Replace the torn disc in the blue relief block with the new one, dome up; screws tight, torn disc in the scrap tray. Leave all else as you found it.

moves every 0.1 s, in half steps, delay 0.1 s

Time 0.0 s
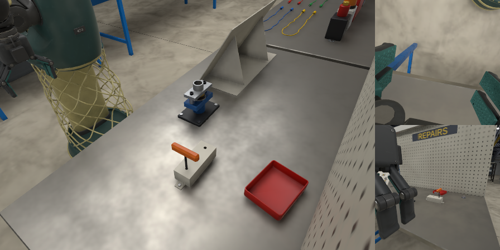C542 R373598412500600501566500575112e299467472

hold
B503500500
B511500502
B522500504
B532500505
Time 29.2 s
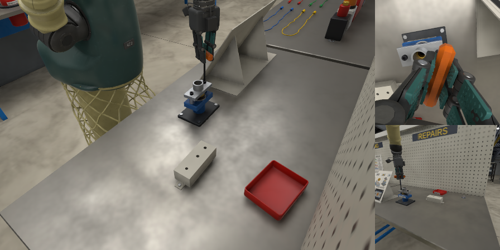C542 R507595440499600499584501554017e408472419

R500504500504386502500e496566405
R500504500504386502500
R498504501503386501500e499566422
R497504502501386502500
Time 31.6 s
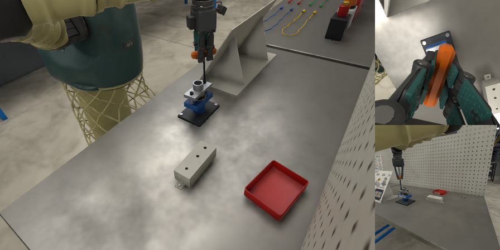C542 R506595440499600501528501404017e411530367

R500484500500566500500e494476509
R500490500500586500500e492468513
R500496500500600500500e490460518
R499498503500606500500
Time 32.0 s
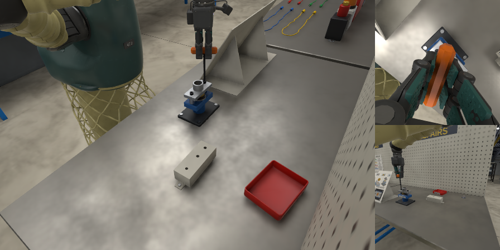C542 R506593440498600501479501402017e410524369

R499498503500606500500e493458522
R501498502498606501500
R501500502498606501500e495458525
R501498502499606498500
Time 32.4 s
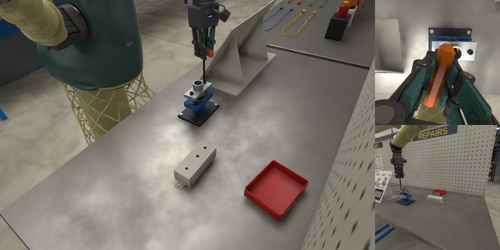C542 R506593440498600501415499447017e408514374

R501498502499610498500e492456529
R501498502500612500500
R501500502500612500500e495450537
R501498502500610500500
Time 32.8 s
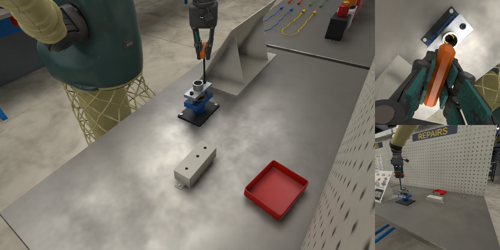C542 R507593441499600501404499526017e407505381

R500498500500610500500e493446545
R502498499500612500500e496446548
R502498499498616501500e498444556
R500498500498618501500
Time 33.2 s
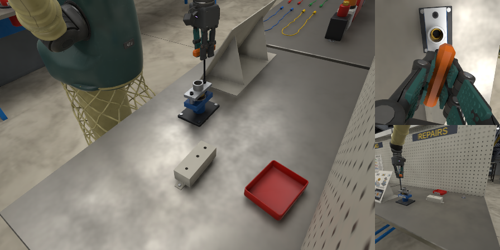C542 R507593440499600501455498589017e406493390

R500498500500618500500e498440570
R500498500500616500500
R499498498498616501500e505442580
R500498500498616501500
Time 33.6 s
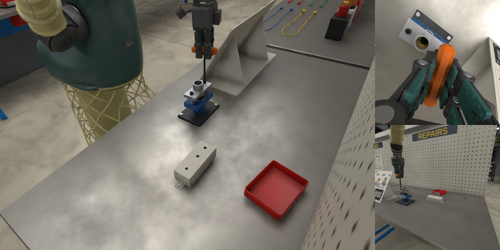C542 R507593440499600501541499591017e405480406

R498498501500616500500e509446594
R498498501499616498500e509450599
R498498501497616499500
R498500501498616501500e519462610
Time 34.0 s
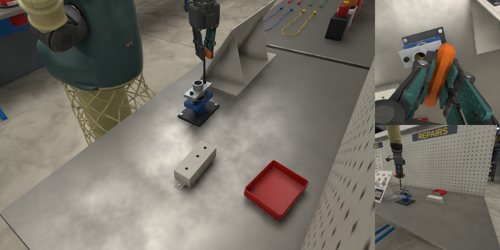C542 R507593440499600501596500527017e407468426

R499498503500618500500
R500498500500616500500e522476612
R497498499498616501500
R500500500498604501500e526490602
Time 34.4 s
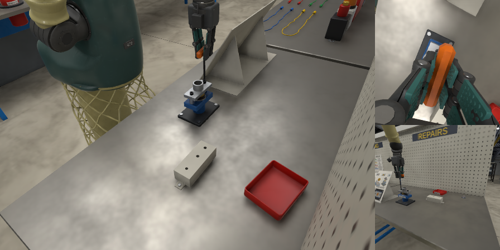C542 R507592440499600501582501442017e411461450

R501500502499584498500
R500502500500562500500
R497502499500542500500
R498504501500522500500
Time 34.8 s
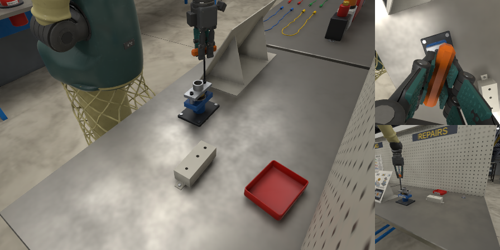C542 R507593440500600500530501405017e416460469

R501506502500508500500
R500510500
R500514500
R500512500
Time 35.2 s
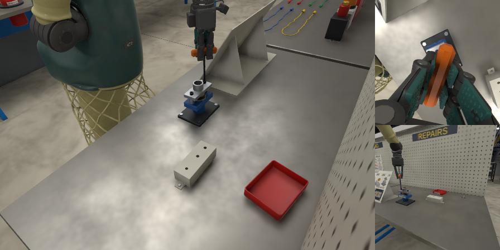C542 R507594440499600501520501402017e418460472

hold
hold
R500506500500468500500e493500464
R500506500500434500500
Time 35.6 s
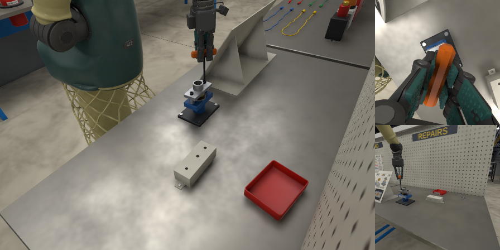C542 R507595440500600501520501402017e419461472

R500506500500410500500e477504405
R499506498503394501500
R499506498503386501500
R502506499503386501500e475526378
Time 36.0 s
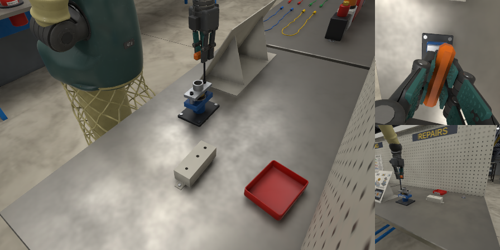C542 R507595440499600499573500432017e414461455

R502506499503386501500
R502506499503386501500e480540377
R500506500503384501500
R500506500503384501500
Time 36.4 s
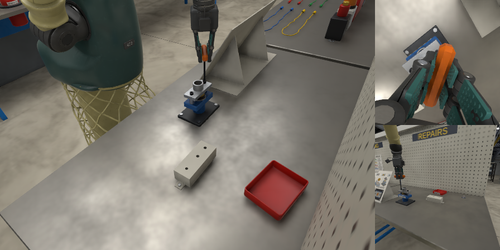C542 R507595440499600499599501510017e409467431

R500506500504384502500e489558391
R500506500504384502500
R500504500504386502500e494566399
R498506501503386501500
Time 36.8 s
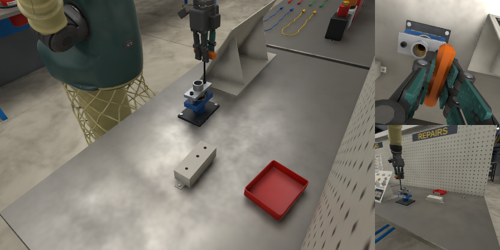C542 R507595440499600499557501582017e407477410

R498506501503384501500e500566419
R498504501501384502500e501568425
R498504501501384502500
R498506501502384503500e506566439
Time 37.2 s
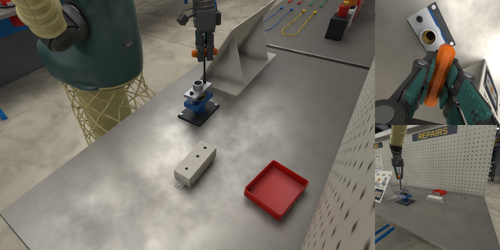C542 R507595441500600500476500597017e406490394

R497506499501384502500
R497504499501386502500e506560451
R499504498501388502500
R499504498501388502500e508556461
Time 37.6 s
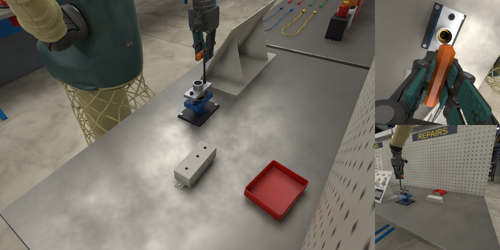C542 R507595441499600501411499545017e407503382

R499504498500388500500
R499504498500390500500e508552468
R499504498500392500500
R499504498500392500500e507548474
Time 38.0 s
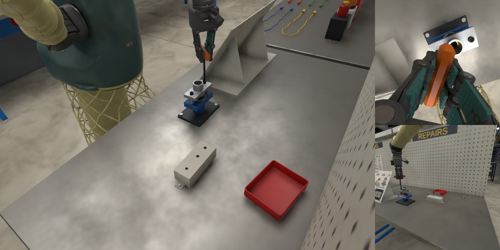C542 R506595441499600501406499465017e408513375

R500504500500390500500
R502504499500390500500e509546477
R502504499500390500500
R501504497500390500500e506544480
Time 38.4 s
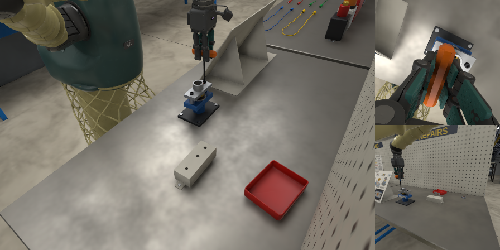C542 R506595441498600500461500408017e410522370

R499504498502404499500
R500504500502428499500
R500502500500464500500
R500498500500504500500
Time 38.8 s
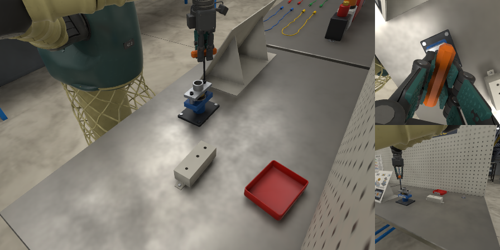C542 R506595440499600501528501404017e411529367

R500492500500532500500e497492502
R500486500500548500500e497484507
R501486502500556500500e497478509
R501490502500562500500e495474510
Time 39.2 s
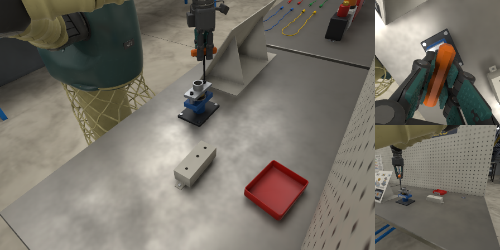C542 R506594440499600501511501401017e411528368

R499496503498564501500e495474510
R498498501500564500500
R500500500500566500500
R501498502500568500500e494474513
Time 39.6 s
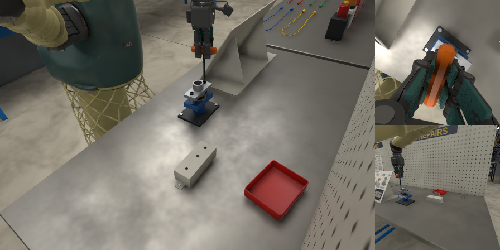C542 R506593441498600501464500407017e409522370

R501500502500560500500
R501502502500542500500
R500504500498524501500
R500506500498510501500
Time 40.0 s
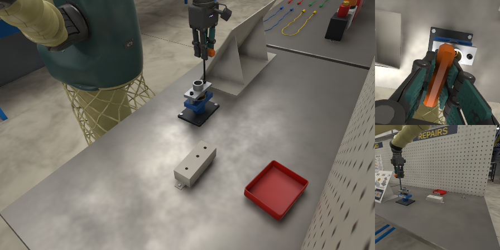C542 R506593441499600501428500430017e408517373

R501508502
R500512500
R498512501
hold
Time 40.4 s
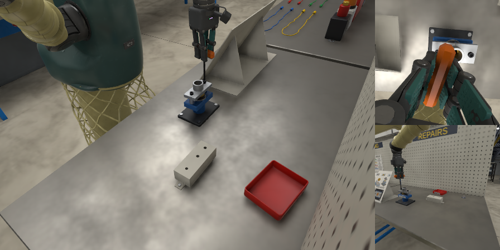C542 R506595441498600501425499434017e409517373

R500506500500500500500
hold
hold
R500506500500468500500e504520488
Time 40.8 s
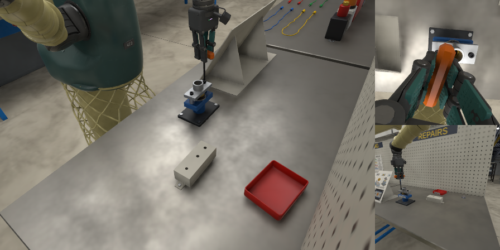C542 R506595441499600501425499434017e409517373

R500506500500438500500
R500506500500428500500e506534484
R500506500500428500500
R500506500500430500500
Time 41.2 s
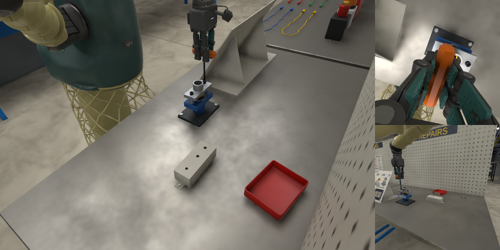C542 R506595441498600501453500412017e410521371

R502506499500434500500e506528487
R500506500500458500500
hold
R500506500
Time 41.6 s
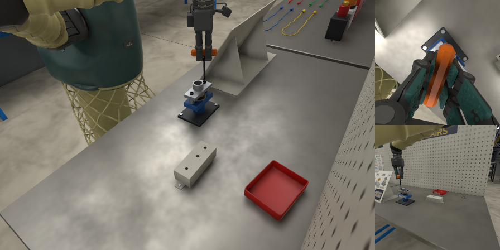C542 R506595441499600501494501400017e411526369

hold
R502504499
R500494500500506500500
R500482500500518500500
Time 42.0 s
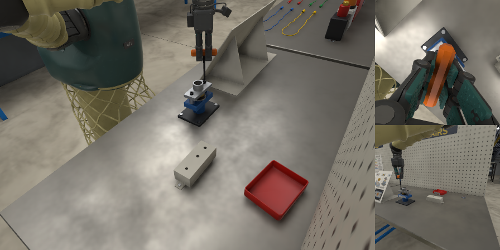C542 R506595441499600501495501400017e411526369

R499470498500536500500
R495468496500556500500e486470511
R493478493500580500500e482468512
R493492490500598500500e481464515
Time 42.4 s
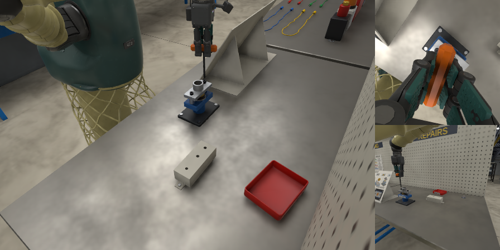C542 R506590440499600501469500405017e408521370

R493498490498604501500e482460516
R492498491498606501500e481458519
R492498491500610500500e478458521
R492500491500610500500e479456523
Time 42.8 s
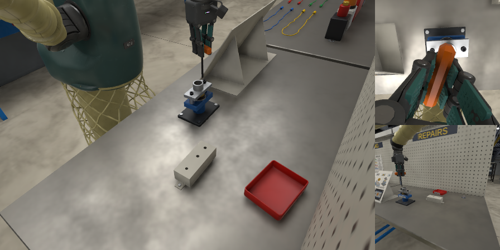C542 R504589438498600501412499453017e404513374

R492498491500612500500e481454526
R493498490498612501500e482452531
R492498491498612501500e481452534
R492498491498614501500e483450537
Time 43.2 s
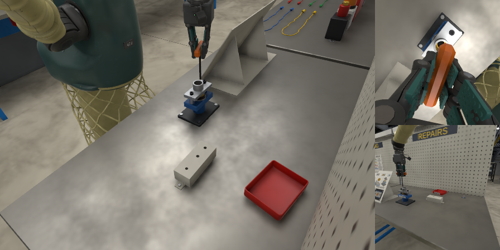C542 R503589435499600501406498535017e400503379

R491498489500614500500e483448540
R492500491500612500500e483446544
R493498490498612501500e487446549
R493498490498612501500e490446554
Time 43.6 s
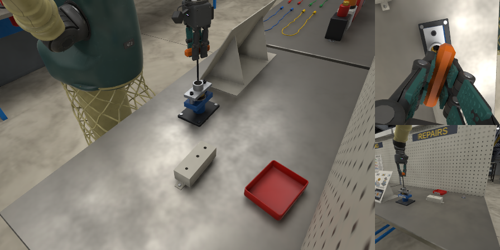C542 R501589433499600501465498594017e396492388

R493498490498612501500e489444560
R491498489498612501500e493442566
R491498489499612498500e495442573
R492498491499612498500e498444578
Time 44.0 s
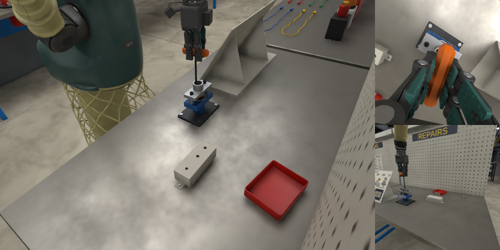C542 R499589430498600501548500588017e394480401

R492498491498612501500e504448583
R492498491498612501500e510450589
R493500490500612500500e513452594
R492500491500614500500e518456601
